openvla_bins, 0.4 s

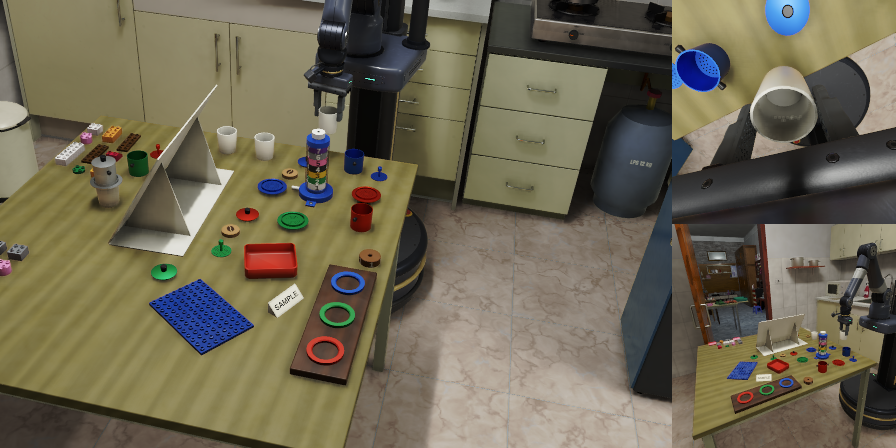R -20 -303 2032, -6 82 57, -92 -27 29, 55. Base. Camera 1813, 5 -82 -57

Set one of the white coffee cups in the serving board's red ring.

197 151 101 130 112 118 123 128 128 128
